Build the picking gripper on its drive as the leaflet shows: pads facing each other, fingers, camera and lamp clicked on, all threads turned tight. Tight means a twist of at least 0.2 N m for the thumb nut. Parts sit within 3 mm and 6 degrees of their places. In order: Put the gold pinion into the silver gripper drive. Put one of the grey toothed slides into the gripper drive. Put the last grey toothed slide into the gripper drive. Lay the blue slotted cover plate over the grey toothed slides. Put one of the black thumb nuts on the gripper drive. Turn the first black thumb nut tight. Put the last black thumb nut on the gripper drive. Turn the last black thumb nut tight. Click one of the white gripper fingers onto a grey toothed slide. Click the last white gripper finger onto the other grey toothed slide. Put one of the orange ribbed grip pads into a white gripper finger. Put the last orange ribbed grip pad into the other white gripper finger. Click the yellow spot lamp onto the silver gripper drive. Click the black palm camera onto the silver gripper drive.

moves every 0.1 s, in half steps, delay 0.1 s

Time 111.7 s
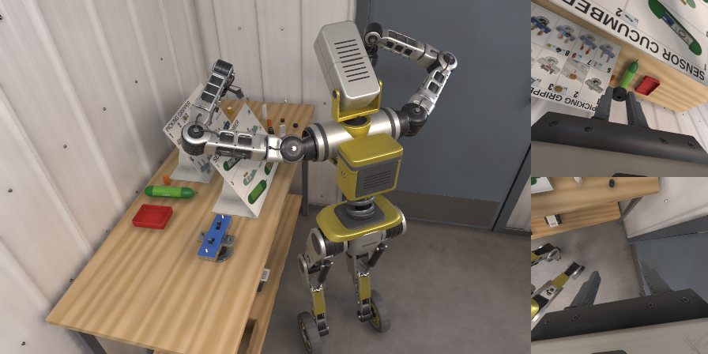C539 R583675618490595529526474593070e654653592 L433680556461592500499500400025e436656491

B500500582
B500500581
B500500579
B500500576
B500500574
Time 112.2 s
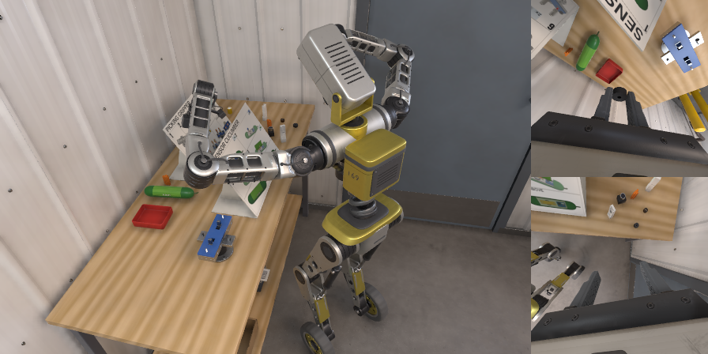C539 R547675618481595525496474597070e622653615 L423680512463592488531500405025e446656451

B500500571
B500500566
B500500562
B500500557
B500500551
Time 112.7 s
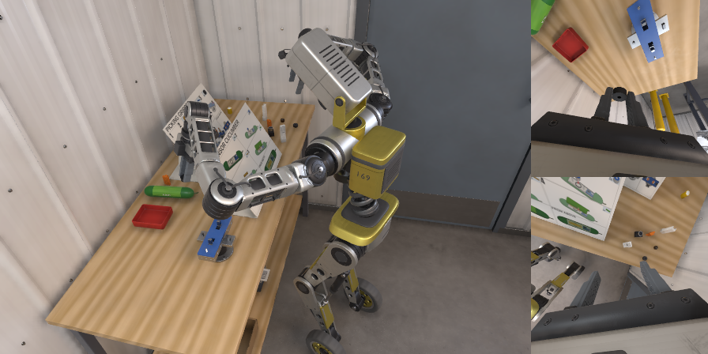C539 R517675609475595519470474592070e590653626 L425680474467592479555500416025e464656422

B500500545
R501500502 B500500539
B500500532
L499500503 B500500525
B500500518
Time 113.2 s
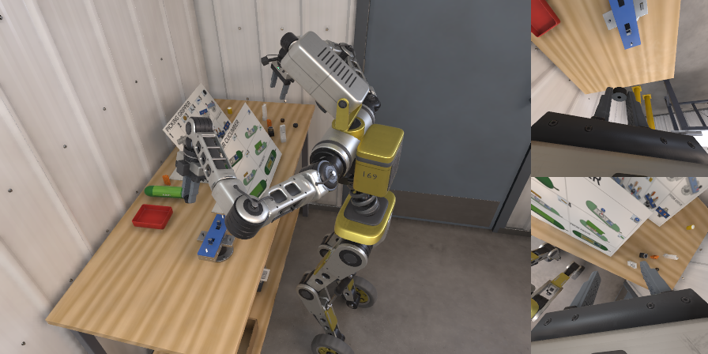C539 R499675599472595514454474585070e567653629 L433680450472592473569500427025e481655405

B500500511
R503500501 L501500502
hold
hold
hold
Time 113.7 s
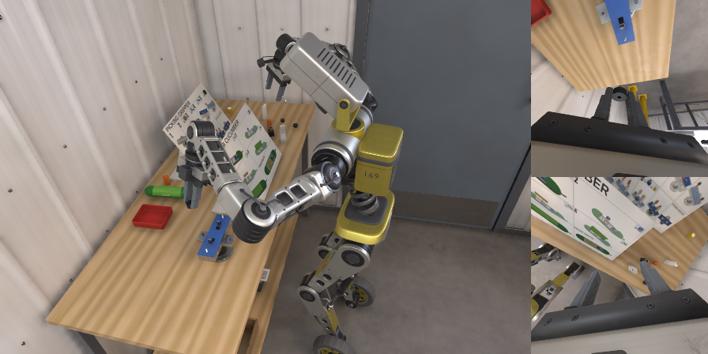C539 R497675598472595513452474584070e565654629 L434680447472592472571500429025e483655404

L500502500
L500512504
L502526508
L502550508
L502574508
